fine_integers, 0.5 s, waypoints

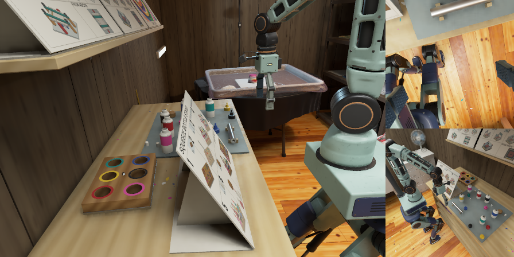R 195 -279 1021, 0 0 -100, 0 -100 0, 138. Base. Camera 432 651 1342, 4 -92 -40, -100 -1 -7
19540,-27894,102108,-31411,7,9,13797,0,0,0

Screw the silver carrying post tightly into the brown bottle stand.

19555,-27887,99426,-31417,2,-1,13800,-7,7,0
